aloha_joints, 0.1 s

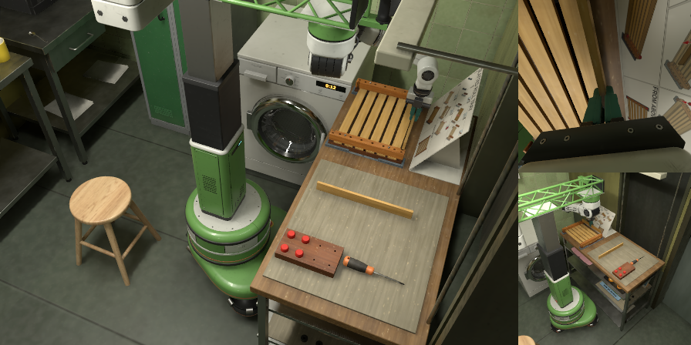R joints -100 76 111 84 -79 -69 102, 606 386 955, -1 -2 -100, 100 0 -1, 9. Torso joints 605. Base. Camera 673 -1287 2311, -28 62 -73, 91 40 -1
[-1.741, 1.334, 1.932, 1.459, -1.381, -1.204, 1.772, 0.10, 0.605, 0.000, 0.000, 0.000]

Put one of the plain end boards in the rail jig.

[-1.733, 1.328, 1.927, 1.441, -1.392, -1.206, 1.790, 0.00, 0.605, 0.000, 0.000, 0.000]
